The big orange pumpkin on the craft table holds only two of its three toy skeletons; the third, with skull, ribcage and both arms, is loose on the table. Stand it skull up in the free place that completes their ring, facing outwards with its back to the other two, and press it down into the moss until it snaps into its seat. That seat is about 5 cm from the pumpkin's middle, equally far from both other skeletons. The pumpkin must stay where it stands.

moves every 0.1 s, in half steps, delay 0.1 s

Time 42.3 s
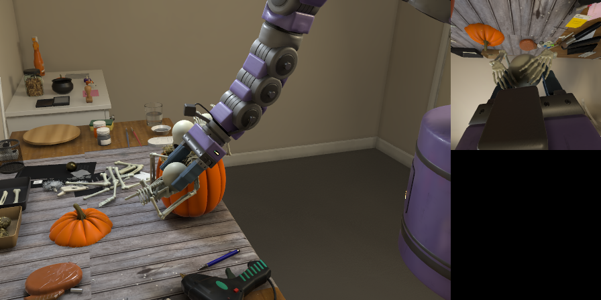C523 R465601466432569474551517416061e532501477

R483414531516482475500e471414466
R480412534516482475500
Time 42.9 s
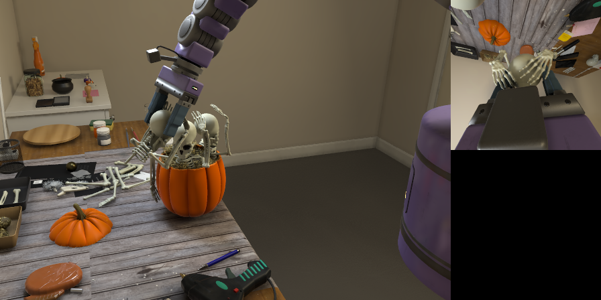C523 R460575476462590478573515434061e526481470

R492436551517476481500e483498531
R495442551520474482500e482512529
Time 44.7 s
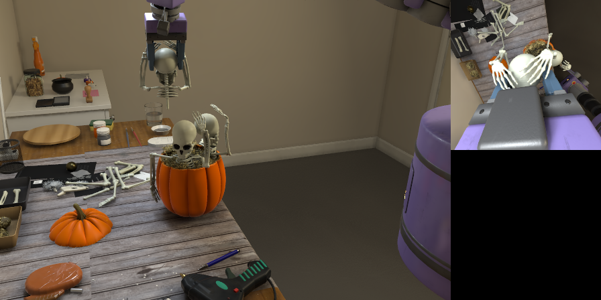C523 R462556521488594531594501535061e519481473

R518542527514464504500
R520552523512462505500
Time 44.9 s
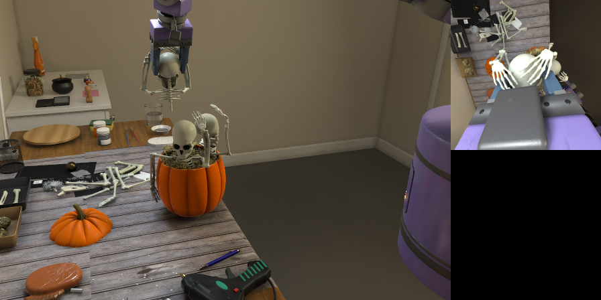C523 R463559524484593533590500544061e521480474

R522552518510464506500
R521552513508468507500
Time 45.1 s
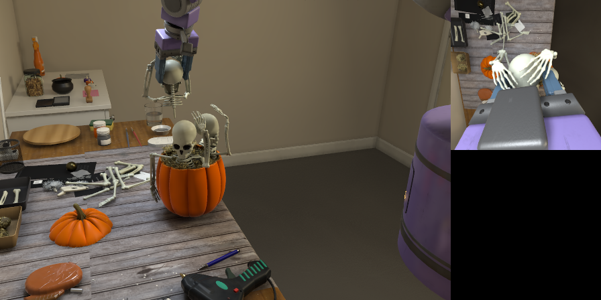C523 R465567527476591535581499559061e524481476

R521552509505472504500
R521546504501480502500
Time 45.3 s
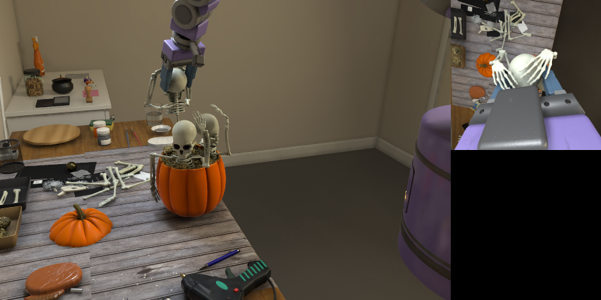C523 R467573528471590534574498567061e526483478

R514532501499488503500
R509516499
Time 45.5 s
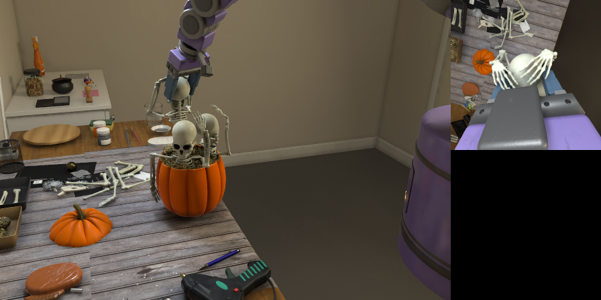C523 R468576528470589533572499570061e527485479

hold
hold
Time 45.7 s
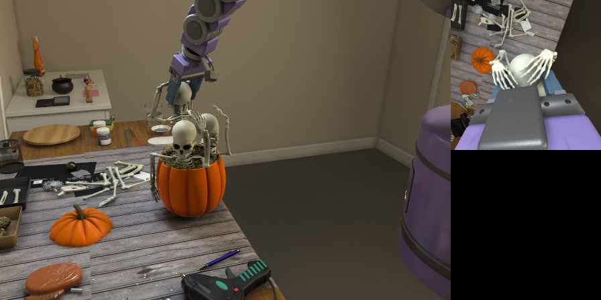C523 R468577528469589532571499571061e527485480

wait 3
R504498500
hold
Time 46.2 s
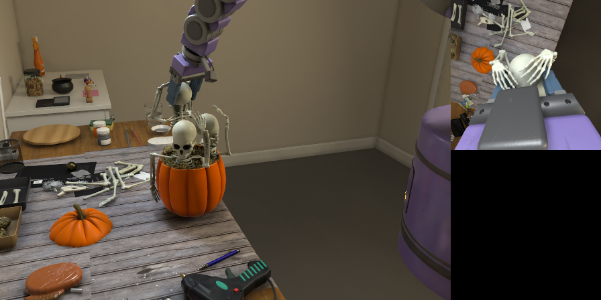C523 R468577528469589532571499571061e527485480

hold
R503500501
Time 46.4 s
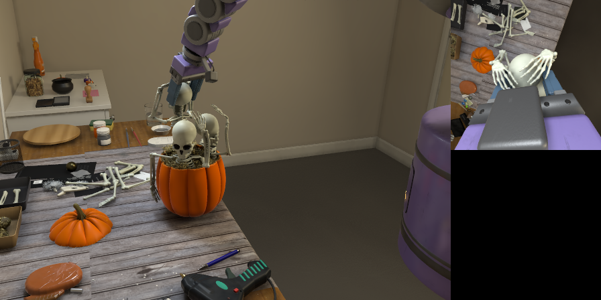C523 R468577528469589532571499571061e527485480

R507514500
R510532501500502500500
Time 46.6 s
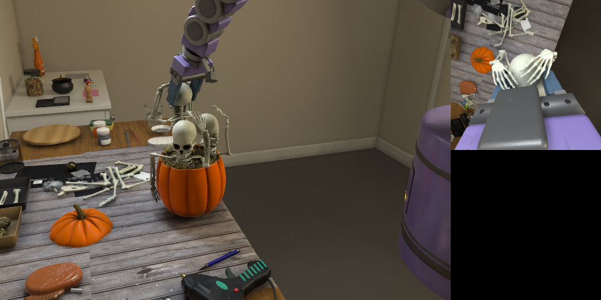C523 R469579528469589532571499571061e527486480

R510544501
R505548501
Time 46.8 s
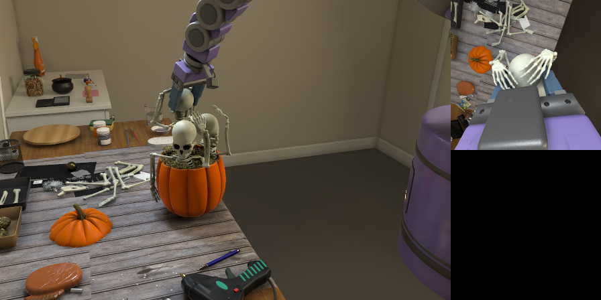C523 R470586529470590532571499570061e527490481

R503536501
R502522499
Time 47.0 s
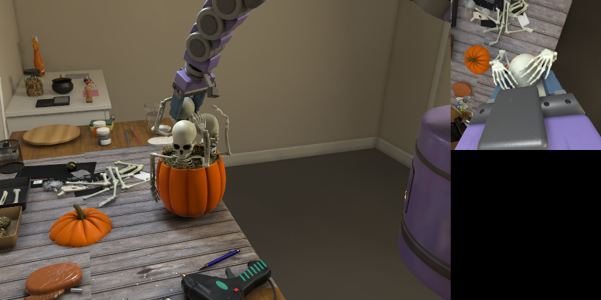C523 R470589529469589532571499570061e526493482

R503508498
hold
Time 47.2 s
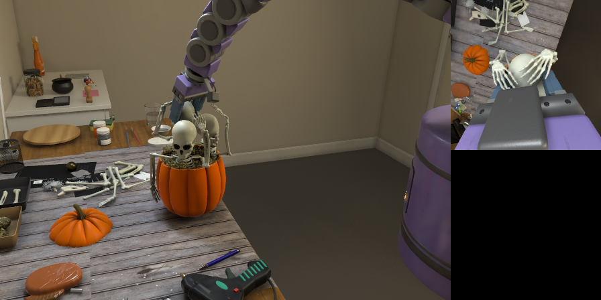C523 R470591529469589532571499570061e526495482

hold
hold
R502500499
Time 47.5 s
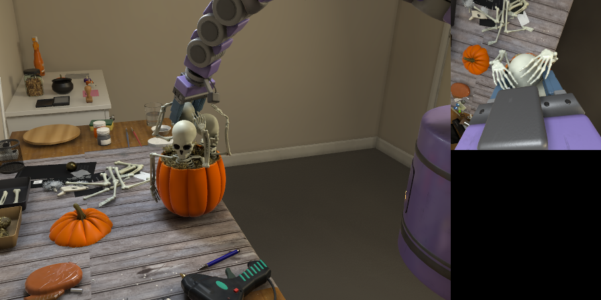C523 R470591529469589532571499570061e526494482

R502504499
R502508499500502500500
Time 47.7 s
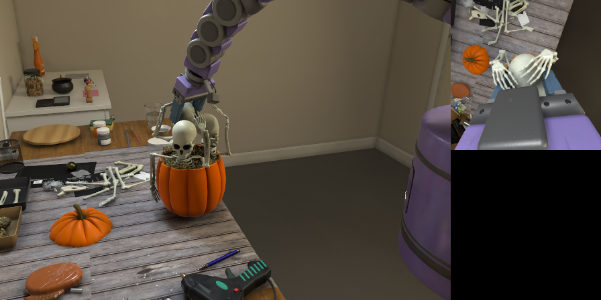C523 R470591529469589532571499570061e526495482

R502508499
R502508499
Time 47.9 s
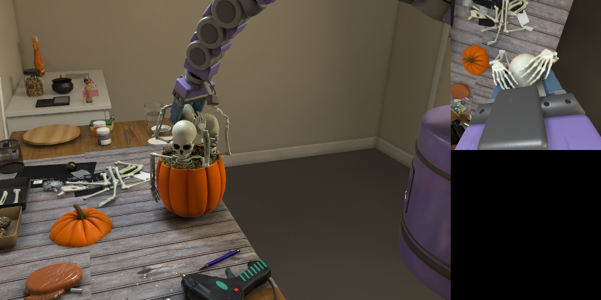C523 R469593529470589533572499569061e525496482

R503508498
R503508498
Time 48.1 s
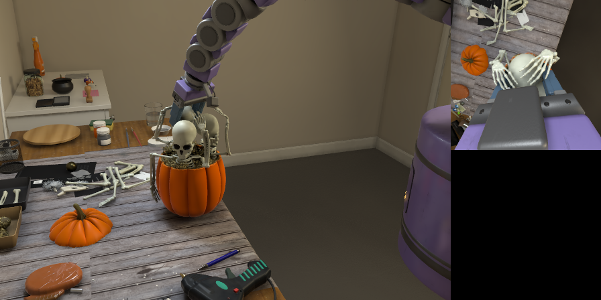C523 R470594528469589533572499569061e525497482

R502508499
R502508499498500501500
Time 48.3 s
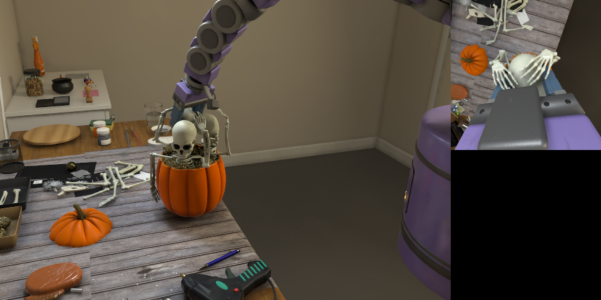C523 R470596528470589533572499569061e525498482

R502508499
R502506499
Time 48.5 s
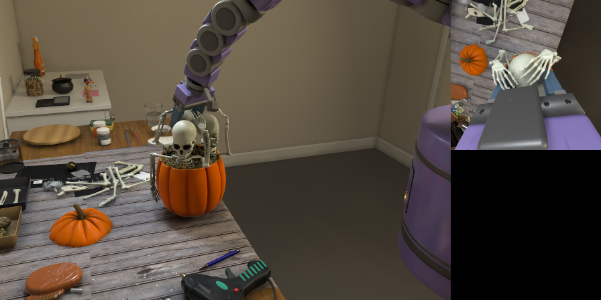C523 R470597528469589532572500569061e525499482

R502506499
R503506501
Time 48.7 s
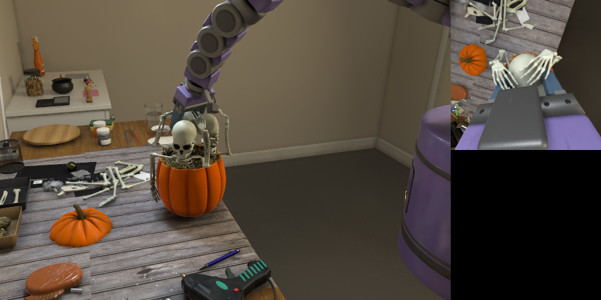C523 R469598529469589532572500569061e525500483

R503506501
R502508499
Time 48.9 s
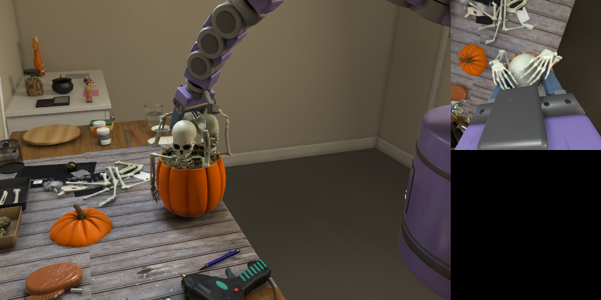C523 R470598529469589532572500569061e525500483

R502512499
R503512498
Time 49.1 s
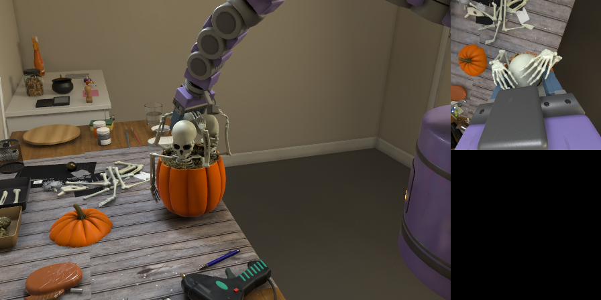C523 R469598529469589533572500569061e524501483

R503514498
R503516498
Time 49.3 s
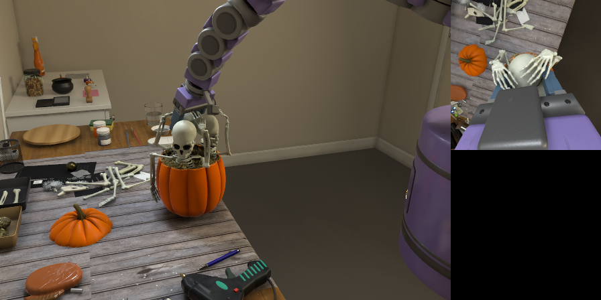C523 R469598529469589533572500569061e524501483

R503518498
R503520498
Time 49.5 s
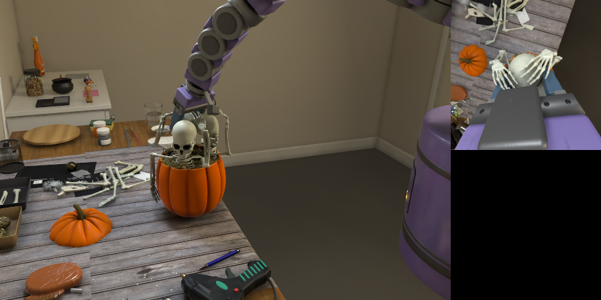C523 R469598529468589533572500569061e524501483

R503522498
R503524498
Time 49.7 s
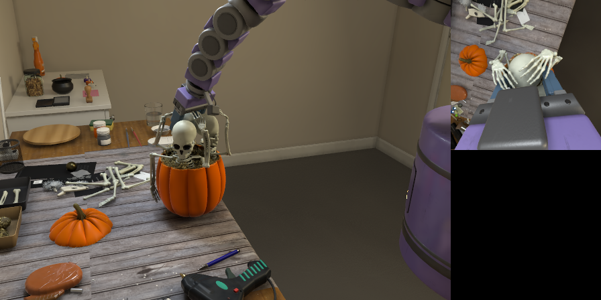C523 R469598529468589533572500570061e524501483

R500500500499500498500
R502498499
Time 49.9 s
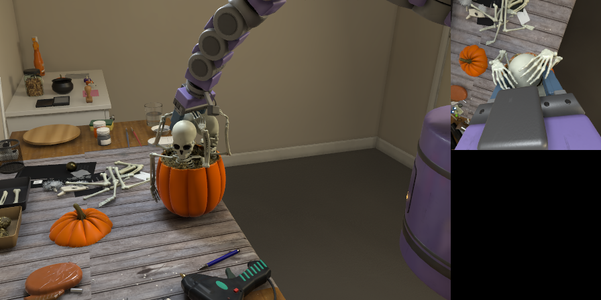C523 R469598529468589533572500570061e525501483

hold
hold
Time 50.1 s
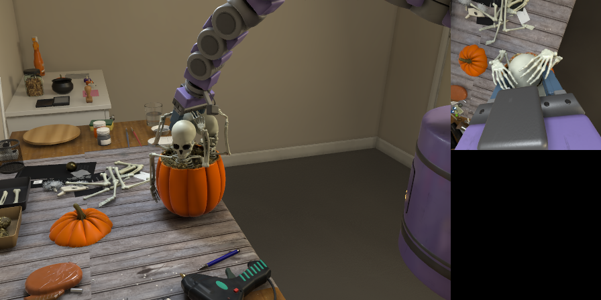C523 R469598529468589533572500569061e525501483

hold
hold
